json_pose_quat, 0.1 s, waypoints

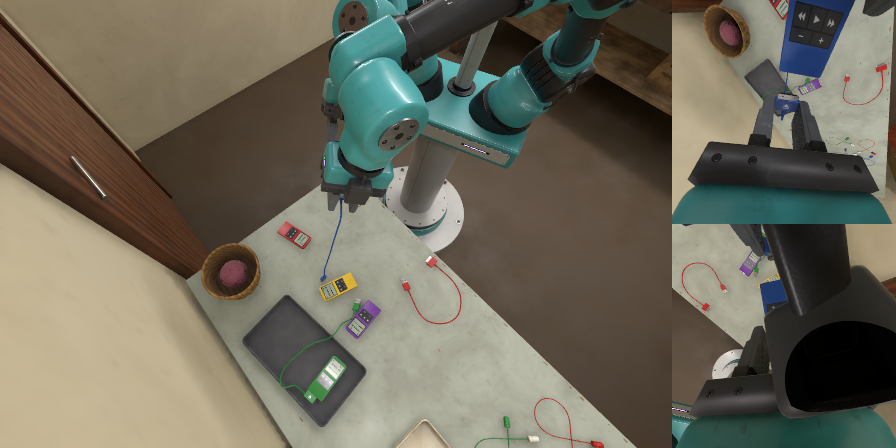R 576 -111 333, 61 11 -79, 49 -84 26, 39. L 678 -58 337, 18 -20 -96, -48 83 -26, 25. Camera 913 73 805, -37 -23 -90, -48 88 -3
{"right": {"position": [0.576, -0.111, 0.333], "rotation": [0.040, 0.902, 0.284, 0.324], "gripper": 0.039}, "left": {"position": [0.678, -0.058, 0.337], "rotation": [0.061, -0.261, 0.956, -0.121], "gripper": 0.025}}

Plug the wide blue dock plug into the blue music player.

{"right": {"rotation": [0.044, 0.901, 0.284, 0.324], "gripper": 0.029}, "left": {"position": [0.675, -0.058, 0.336], "rotation": [0.086, -0.265, 0.954, -0.113], "gripper": 0.015}}
